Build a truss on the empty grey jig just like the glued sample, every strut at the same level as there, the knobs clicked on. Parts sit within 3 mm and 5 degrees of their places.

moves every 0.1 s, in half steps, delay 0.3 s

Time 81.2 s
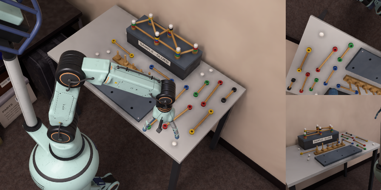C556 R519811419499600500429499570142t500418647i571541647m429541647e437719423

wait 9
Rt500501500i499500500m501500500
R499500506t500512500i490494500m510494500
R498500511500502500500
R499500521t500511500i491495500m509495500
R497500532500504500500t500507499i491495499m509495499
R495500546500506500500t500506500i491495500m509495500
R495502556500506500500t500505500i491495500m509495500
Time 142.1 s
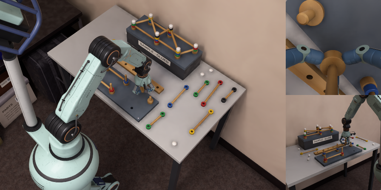C556 R494878508500600500407500536028t500477632i519511632m481510632e460748468

R468510439498528501500
R480516457498518501500
R488518474498512501500
R494514489
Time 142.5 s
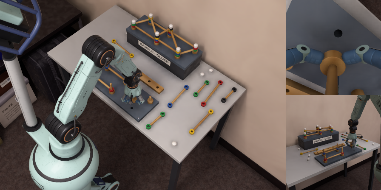C556 R482879491500600500421500561028t500477632i519511632m481510631e455740462

R500508497
hold
R500502500
hold
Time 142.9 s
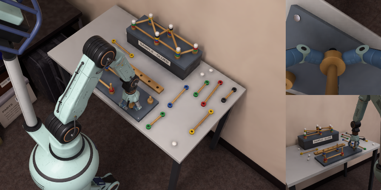C556 R480882486500600499426500567028t500477632i519511632m481510631e456740461

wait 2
R501502502499500498500
R501506504498500497500
R500508503
R500510500499500498500
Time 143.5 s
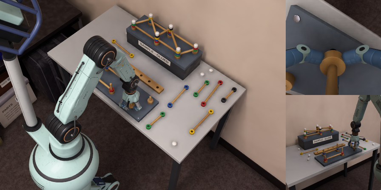C556 R480882486500600499426500567028t500477632i519511632m481510631e456740461

R499512498
R500512500
R500510500
R500510500
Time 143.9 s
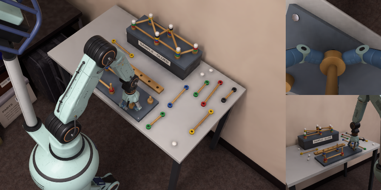C556 R480884487501600498426502567028t500477632i519511632m481510631e456741463

R500510500
R500510500
R500508500t500518488m523486481
hold
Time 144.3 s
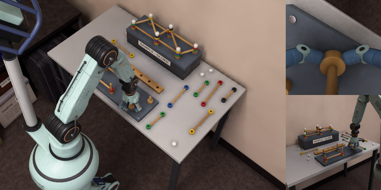C556 R480886486501600498426502567028t500477632i519511632m481510631e458743464

R500502500
hold
Rt500517489i477486482m522486482
Rt500509495i488493493m512493493
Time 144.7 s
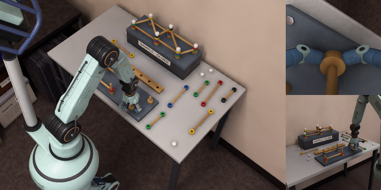C556 R480888487501600498426502567028t500477632i519511632m481510632e458744465

R500500500t500499500i499500500m501500500
Rt500497500i502501500m498501500
R500500500t500495500i504502500m496502500
R500496500t500492500i507504500m493504500
R500490500i508504500m493505500
R505480496t500497501i505503501m495503501
R510470490
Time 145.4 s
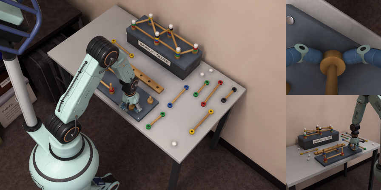C556 R480888487501600498426502567032t500474632i520512632m479511632e458744465

R520470480
R534478469501502502500
R551488458
R566496452500504500500
